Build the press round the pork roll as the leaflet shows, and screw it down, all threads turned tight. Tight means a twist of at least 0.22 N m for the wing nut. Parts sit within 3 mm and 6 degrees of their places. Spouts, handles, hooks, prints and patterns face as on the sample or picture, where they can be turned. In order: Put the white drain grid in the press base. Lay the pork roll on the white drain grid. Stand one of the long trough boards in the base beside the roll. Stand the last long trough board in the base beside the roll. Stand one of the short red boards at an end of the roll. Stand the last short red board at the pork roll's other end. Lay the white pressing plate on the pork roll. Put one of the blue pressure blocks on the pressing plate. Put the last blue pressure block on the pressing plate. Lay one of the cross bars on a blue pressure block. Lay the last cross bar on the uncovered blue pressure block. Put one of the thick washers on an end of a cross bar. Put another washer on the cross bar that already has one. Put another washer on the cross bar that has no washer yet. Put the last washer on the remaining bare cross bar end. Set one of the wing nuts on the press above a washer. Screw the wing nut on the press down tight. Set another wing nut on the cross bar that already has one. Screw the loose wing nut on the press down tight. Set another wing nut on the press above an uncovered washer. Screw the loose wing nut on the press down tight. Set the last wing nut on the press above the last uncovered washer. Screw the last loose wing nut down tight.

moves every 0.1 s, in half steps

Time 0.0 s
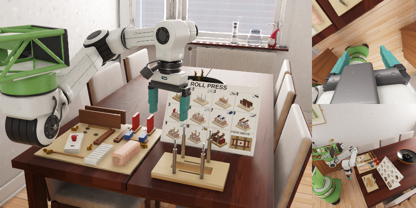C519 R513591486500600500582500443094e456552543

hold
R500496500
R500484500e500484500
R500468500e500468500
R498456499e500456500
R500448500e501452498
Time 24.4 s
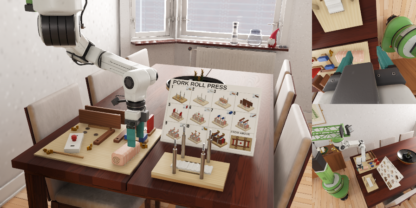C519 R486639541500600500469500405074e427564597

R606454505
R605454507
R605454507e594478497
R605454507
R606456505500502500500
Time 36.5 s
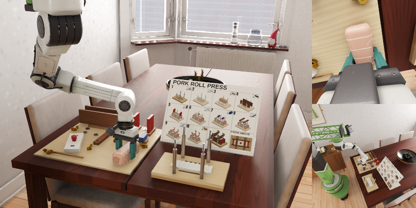C519 R474669568500600501590500456052e395585577

hold
R500490500
R500476500
R503450499500502500496e494476517
R503422497500504500500e496464524
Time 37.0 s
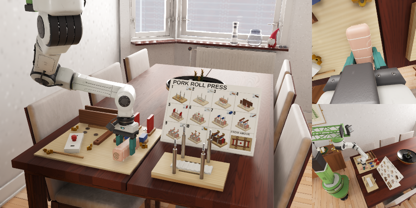C519 R474663568500600501589500455050e395583578

R512400495500508500500e503460530
R521390492500514500500e516460535
R534392486500522500500e537460541
R548398482500530500500e559460546
R562410476500538500500e581462549
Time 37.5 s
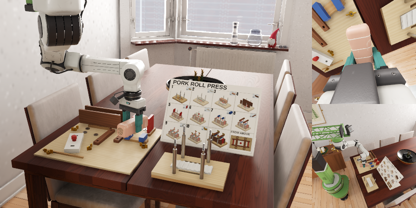C519 R482635565500600501579500439049e402572588

R576422472500548500500e600464547
R588438468500556500500e617468540
R596452464500560500500e625470530
R601464461500562500500e629474519
R603472462500566500500e630472509
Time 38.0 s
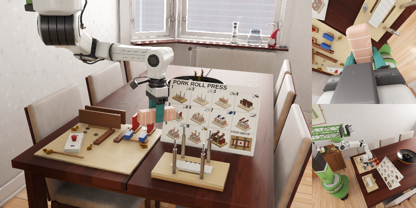C519 R507622556499600500537501407049e432564597

R605480461500568500500e626472499
R608484459499568497500e622474487
R603496460499564497500e610482479
R595512466501560498500e600488471
R576534472501548498500e575504470
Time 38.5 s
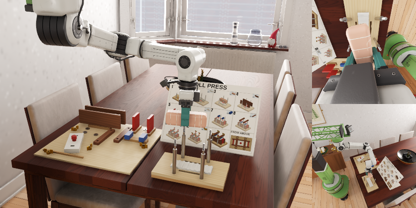C519 R534622546500600500479500402049e464558594

R550560481500532500500e547522471
R526584492500516500500e521540475
R509602499501506498500e503550478
R499608502e494554479
R497602503e494550479
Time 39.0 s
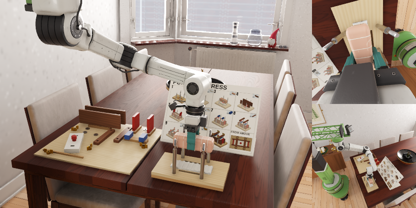C519 R539647544500600500468500405049e470568587

R497582501e495540482
R498558499e499528485
R498532499
hold
hold
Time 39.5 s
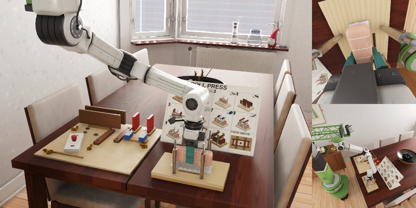C519 R539658544500600500468500405049e470575583

R500496500
hold
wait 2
R500510500
R500520500
R500522500
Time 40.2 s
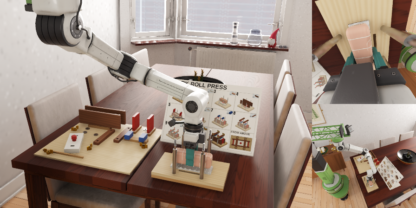C519 R539661544500600500468500405049e470576582

R500514500
R500506500
hold
hold
R500500500500500500519
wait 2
